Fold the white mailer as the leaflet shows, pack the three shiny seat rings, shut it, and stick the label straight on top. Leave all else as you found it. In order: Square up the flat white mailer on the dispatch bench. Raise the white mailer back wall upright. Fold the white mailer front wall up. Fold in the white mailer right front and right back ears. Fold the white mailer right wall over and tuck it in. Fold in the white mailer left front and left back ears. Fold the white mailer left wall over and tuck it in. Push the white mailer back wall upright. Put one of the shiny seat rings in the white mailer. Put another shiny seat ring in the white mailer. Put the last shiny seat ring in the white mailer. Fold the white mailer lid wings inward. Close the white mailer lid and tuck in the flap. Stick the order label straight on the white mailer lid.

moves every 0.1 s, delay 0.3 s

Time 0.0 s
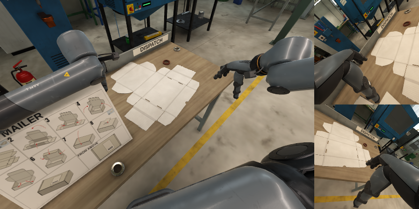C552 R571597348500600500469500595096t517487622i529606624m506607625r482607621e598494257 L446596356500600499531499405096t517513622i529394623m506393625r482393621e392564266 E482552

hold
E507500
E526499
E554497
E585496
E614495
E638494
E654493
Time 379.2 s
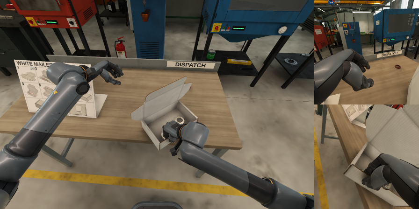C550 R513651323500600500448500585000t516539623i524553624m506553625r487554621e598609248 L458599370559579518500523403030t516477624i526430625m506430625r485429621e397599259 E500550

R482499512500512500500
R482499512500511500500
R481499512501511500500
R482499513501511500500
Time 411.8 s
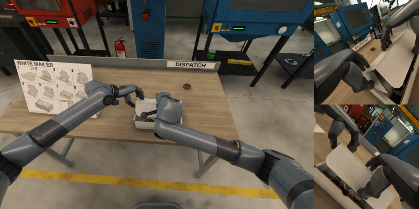C550 R505629350502598520491480598070t517507624i528595625m506591624r484587621e586604276 L476633365536593502443524422040t517482623i526426625m506425625r485425621e397593269 E500550

R499505502503500500500 L475472504
R499504502503500500500t500504499i500499500m500498500 L464472502
R499504502503500500500i500498500 L457475499
R499504503503500500500i500497500m500497500r500499500 L453479496
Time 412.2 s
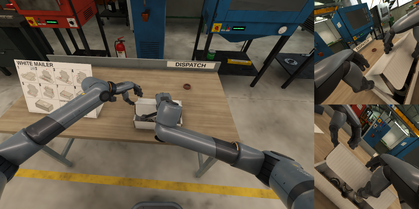C550 R505630351502597525491475596065t517508624i528592625m506587624r484587621e586604275 L473628366536593503443524422040t517481623i526425625m506425625r485425621e395590270 E500550

R500504502503500500500t501504500i500496500m500495500 L456482494
R500503501t501504500i500496500 L472490496
Rt501505500i500496500m500495500r500499500 L491497499
R500502501
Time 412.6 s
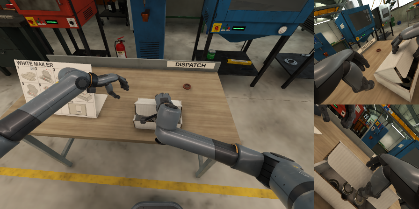C550 R505631352502595530491471595061t516511623i528591625m506586624r484585621e586605274 L456617366536593503443524422040t517481623i526425625m506425625r485425621e387582265 E500550

L501500501
Rr500499500
hold
hold
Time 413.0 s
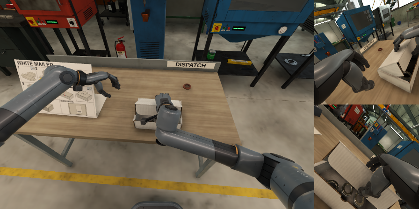C550 R505632353502595532491469595057t517513623i527588625m506584624r484584621e586605274 L448614365536593503443524422040t517481623i526425625m506425625r485425621e384579262 E500550

Rr500499500 L500501501
hold
hold
Rt500503500r500499500
hold
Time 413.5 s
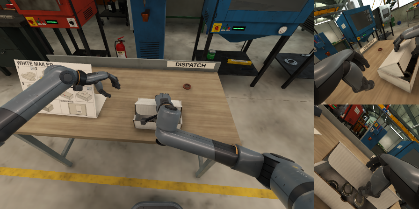C550 R505632353502595532491469594056t517513623i527588625m506584624r484583621e586605274 L448614365536593502443524422040t517481623i526425625m506425625r485425621e385579263 E500550

R500505498502500499500
R500509496506500499500r500499500e504501495
R500512494509500499500i501498500
R500513495510500499500i501498500
R500511495t500501500i500499500m500498500
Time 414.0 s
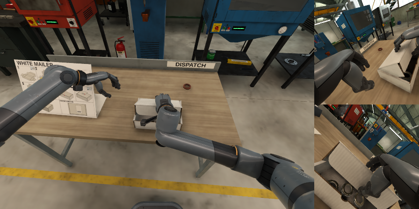C550 R505633352503594534490466594056t517514624i527588625m506583624r484582621e587605273 L448614365536593502443524422040t517481623i526425625m506425625r485425621e385579262 E500550

R500508496497500500500t500499500i500501500m500500499
R500506496490500501500m500501500r500502500
R500504493486500501500t500498500i500502500m500502500r500503500
R500503490483500501500t500498500i500502500m500502500r500504500 L500500500
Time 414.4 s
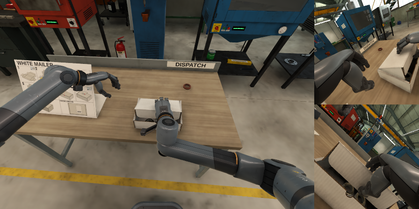C550 R505637350503590543490458590056t517514624i527588625m506584624r484581621e588607270 L448614365536593502443524422040t517481623i526425625m506425625r485425621e385579263 E500550

R499502487483500502500t500497500i500502500m500501500r500504500e499498505
R499502485484500502500t500489500i501507500m500505500r499510500
R499505483484500501500t500488500i501507500m500507500r499510500
R499508482487500501500t500490500i501509500m500506501
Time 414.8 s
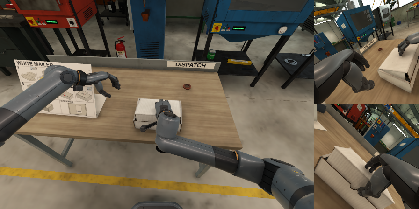C550 R505638346502597524491476597062t517512624i528591625m506589624r484585621e587607270 L448615365536593502443524422040t517481623i526425625m506425625r485425621e385579262 E500550

R499512483491500500500i500504500
R500513487495500500500t500498500i500501500
R500514493i500497500m500495500
R501514498i500496500m500493501
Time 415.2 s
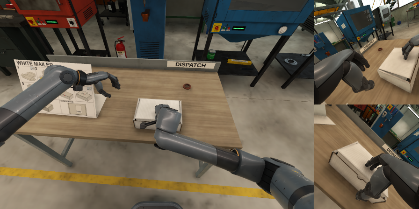C550 R504641339500600505491495599085t517500624i529601625m506601624r483595621e586607271 L448614365536593502443524422040t517481623i526425625m506425625r485425621e385579262 E500550

R501515499m500490501
R501515499i500496500m500488502
Rm500487502
Rm500486503
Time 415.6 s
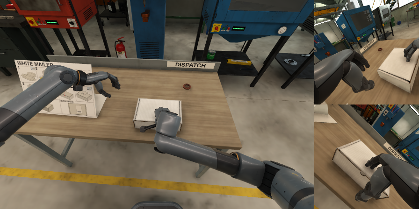C550 R504643337500600505491495599086t517499624i528599624m506604623r483595621e586608270 L448614365536593503443524422040t517481623i526425625m506425625r485425621e384579263 E500550

Ri500496501m500485503
R501514498m500483503
Rm500482503
R501515498m500481503
Ri500497501m500480503
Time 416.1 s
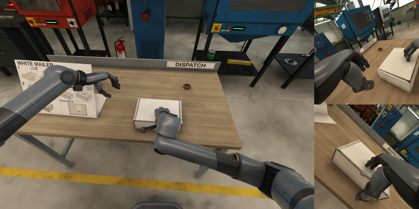C550 R504643337500600507491493599085t517499624i528598624m506602623r483595621e587608269 L448614365536593503443524422040t517481623i526425625m506425625r485425621e384579263 E500550

Rm500479502
Rm500478502
Rm500478501
Ri500499500m500477501
Rm500476501
Ri500500499m500475501
R501514496i500501500
R501512496m500474500
R501509496i500502500m500473500
R501506496m500473499
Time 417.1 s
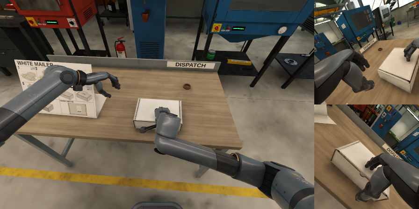C550 R504643338500600508491492599082t517499624i528595625m506600624r483595621e586608269 L448614365536593503443524422040t517481623i526425625m506425625r485425621e384579263 E500550

R501504496i500500499m500475499
R501503497i500498500m500482498 L500500500
R501500498m500491499
R501497499m500495500
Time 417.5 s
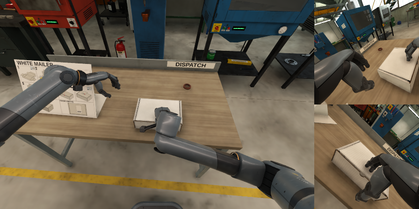C550 R504642337500600506491494599077t517499624i528597625m506587625r483595621e587608269 L448614365536593502443524422040t517481623i526425625m506425625r485425621e385579263 E500550

R500487500500500500500m500500501e502496505
R500474500504500500500m500511502e503494507
R501474500505500500500m500516501
R500485500m500517500
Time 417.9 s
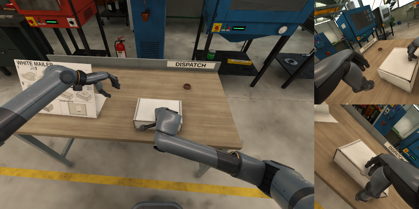C550 R504641336500600502491498600070t517499624i528595625m506574624r483595621e586608269 L448614365536593502443524422040t517481623i526425625m506425625r485425621e384579262 E500550

R500496500m500512499
hold
hold
hold
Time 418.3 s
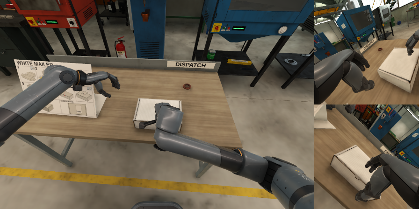C550 R504632336500600507491493599078t517499624i528595625m506591625r483595621e587606271 L448614365536593502443524422040t517481623i526425625m506425625r485425621e384579262 E500550

R515487505501501500500t500502500i500498500m500497500r500498500 L495488496501493503500t500498500i500502500m500503500r500503500
R531474510502501500500t500508500i499492500m500491500r501492500 L490476493501487505500t500496500i500504500m500505500r500505500
R538467510502501500500t500511500i499489500m500488500r501489500 L490470491501485506500t500496500i500504500m500505500r500505500
R538467510502501500500t500511500i499489500m500488500r501489500 L491471491501485506500t500496500i500504500m500505500r500505500
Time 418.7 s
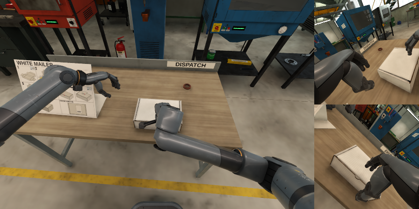C550 R505632336500600507491493599080t517499624i528595625m506595624r483595621e587606271 L448614365535594503443524421040t517481623i526425625m506425625r485425621e385579262 E500550

R537468511502502500500t500511500i499489500m500488500r501488500e524484495 L489472492502485506500t500497500i500504500
R537469512502502500500t500510500i499489500m500488500r501488500e524483495 L488473492501484506500t500497500i500504500
R536469512503501500500t500509500i499488500m500488500r501488500e522483494 L489473492501484506500t500500501i500501500r500501500
R537468511503501500500t500509500i499494500m500495500r500495500 L490472492501485506500t500496499i500502499m500502499
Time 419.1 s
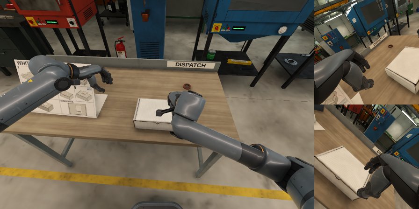C550 R522617342500599511493489599053t517511624i527582625m506580625r484582621e599600269 L442600361523596513463521410029t517477623i526430625m506432625r486432621e378570255 E500550

R537468511502502500500t500508500i499494500m500495500r500495500 L490472492501485506500t500499500i500501500m500501500
R537469511502502500500t500502499i500496499m500498499r500497500 L489472492501485506500t500496499i500502500m500501500
R537468512503502500500t501510498i499490498m500494499 L489472493501485506500t501492499i500504500m500502500
R537468511t500500499i500499500m500501500 L490474494501486505500t500499500i500499500m500501500
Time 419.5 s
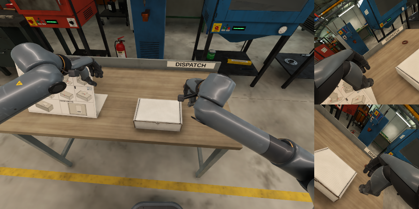C550 R536605346500599514495486599034t517521624i526572625m506570625r485572621e606594267 L438590359513598518480520404025t517474623i525433624m506433624r486432621e377565253 E500550

R537469511502501500500t500508499i500497500m500499500 L494484496501491503500t500502501i500499500m500499500
R537469511503502500500t499498501i500504501m500502501
R536468511503502500500t500502500i500499500m500499500
R533470511502502500500t500497501i500502500m500501500 L500500500
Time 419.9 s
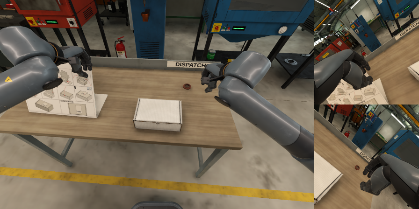C550 R552591351500599517497483598023t517527623i525565624m506567624r485569621e612588263 L433578356501598521499521402019t517470623i525434624m506435624r486432621e376560253 E500550

R521481507
R508494502i500502500
hold
hold
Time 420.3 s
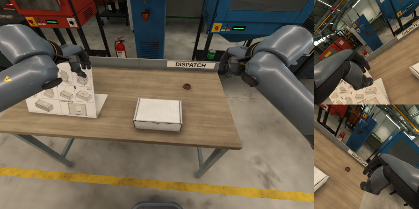C550 R567578356500598521500479598024t517527623i525567624m506568624r485569621e616583262 L432578356500598521501521402024t517473624i525433624m506433625r486432621e376559253 E500550

hold
hold
L500500500 B500500499
B500500494
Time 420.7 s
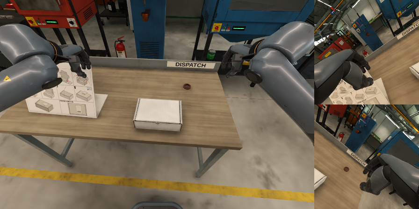C550 R567578356500598521500479598026t517526624i525568624m506569624r485569621e617582262 L432578356500598521500521402024t517473624i525433624m506433625r486432621e376559253 E500550

B500500488
B500500480
R501500500 B500500473
R502500500 B500500467
L501500500 B500500462
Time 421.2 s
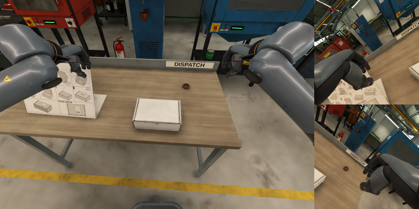C550 R567578356500598521500479598026t517526624i525568624m506569624r485569621e617582262 L432578356500598521500521402024t517474624i525433624m506433625r486432621e376559253 E500550

L501500500 B500500457
B500500451
L501500500 B500500445
R501500499 B500500440
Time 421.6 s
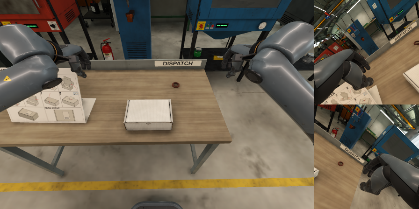C550 R567578356500598521500479598026t517526624i525568624m506569624r485569621e618582260 L433578356500598521500521402024t517474624i525433624m506433625r486432621e376559255 E500550

B500500436
B500500432
B500500428
B500500424
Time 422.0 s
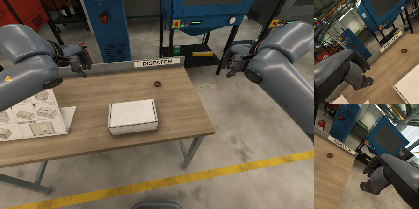C550 R568578356500598521500479598026t517526624i525568624m506569624r485569621e617582261 L433578356500598521500521402024t517474624i525433624m506433625r486432621e376559253 E500550

R501500499 L501499500 B500500421
B500500418
L501500500 B500500416
B500500415
